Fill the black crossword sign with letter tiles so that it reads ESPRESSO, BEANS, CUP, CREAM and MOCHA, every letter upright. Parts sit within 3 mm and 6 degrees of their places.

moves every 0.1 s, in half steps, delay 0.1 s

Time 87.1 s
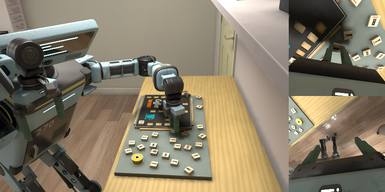C526 R424595404499600500452500412110e367568360 L523662498500600500539500408026e495610570

L493484614500574500500e457486597
L492488625501584498500e443488604
L493494629501586498500e433496600
L493498628501584498500e428496591
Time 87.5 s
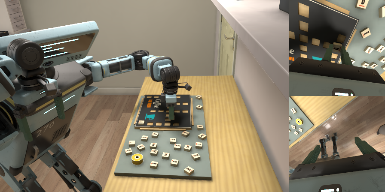C526 R424595404499600500452500412110e367569360 L521659522500600500487500401026e485608590

L492504627503584499500
L494500621503582499500
L494498617501580498500
L494500617501578498500
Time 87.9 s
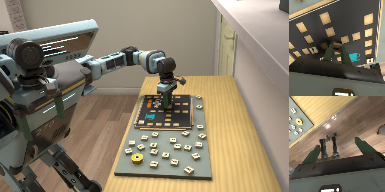C526 R424595404499600500452500412110e367568360 L519658552500600500426500432026e465607611

L494500617503578499500
L495500618503578499500
L496502607503572499500e442502534
L495506589501562498500
